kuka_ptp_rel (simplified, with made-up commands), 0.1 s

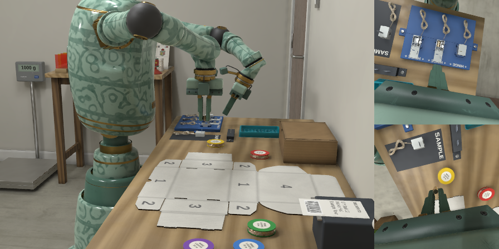R joints 117 62 -124 130 -119 85 -49, 373 -268 917, -1 -1 -100, 100 1 -1, 11. L joints 90 8 -101 73 145 -107 95, 426 15 874, -46 0 -89, 3 100 -1, 0. Torso joints 302. Base. Camera 517 -1730 1252, -13 96 -24, 99 13 0

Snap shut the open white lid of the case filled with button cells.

R: PTP_REL {A1 -0.03, A2 0.00, A3 -0.01, A4 -0.08, A5 0.03, A6 -0.03, A7 -0.06}
R: GRIP(7.9)
L: PTP_REL {A1 -0.14, A2 -0.16, A3 -0.14, A4 -0.45, A5 0.15, A6 -0.09, A7 0.12}
L: GRIP(0.1)
